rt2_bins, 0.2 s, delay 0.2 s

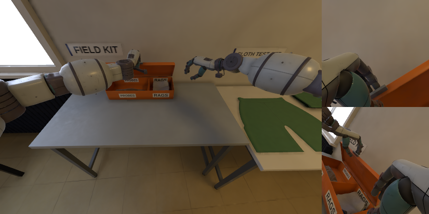R 867 -185 1071, 36 36 -86, 61 61 51, 30, tips 21 33 154, 30 83 155, 6 83 155. L 981 161 1090, 70 0 -71, -71 0 -70, 25, tips 21 -35 153, 30 -81 155, 6 -80 155. Base. Head 0 45. Camera 196 0 1447, 71 0 -71, 0 -100 0

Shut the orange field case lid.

0 128 128 128 128 128 128 192 128 128 128 128 128 128 128 128 128 125 128 126 128 128 128 202 128 128 128 128 128 128 128 128 128 128 128 128 128 128
